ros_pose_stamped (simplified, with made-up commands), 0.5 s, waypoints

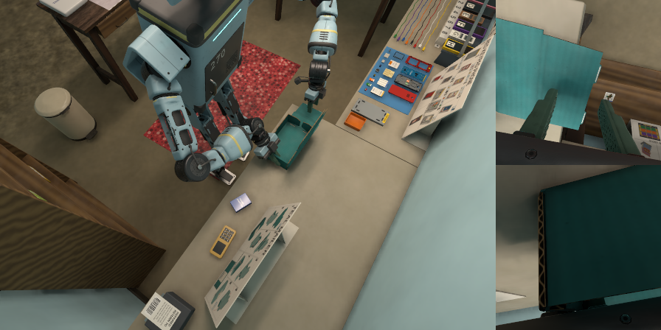R 433 -161 28, 67 -7 -74, 8 100 -1, 9. L 436 173 31, 14 -10 -99, 9 99 -9, 50. Base. Camera 598 -639 1120, -23 33 -92, 86 52 -3
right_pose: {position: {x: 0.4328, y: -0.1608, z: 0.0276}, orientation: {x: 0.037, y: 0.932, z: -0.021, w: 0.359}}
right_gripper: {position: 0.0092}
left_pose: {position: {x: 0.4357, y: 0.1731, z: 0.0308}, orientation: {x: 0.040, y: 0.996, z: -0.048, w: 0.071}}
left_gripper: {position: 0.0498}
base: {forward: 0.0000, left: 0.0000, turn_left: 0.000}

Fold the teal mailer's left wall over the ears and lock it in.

right_pose: {position: {x: 0.4328, y: -0.1616, z: 0.0158}, orientation: {x: 0.040, y: 0.934, z: -0.029, w: 0.354}}
right_gripper: {position: 0.0000}
left_pose: {position: {x: 0.4357, y: 0.1572, z: 0.0131}, orientation: {x: 0.039, y: 0.995, z: -0.061, w: 0.069}}
base: {forward: 0.0002, left: 0.0000, turn_left: 0.000}
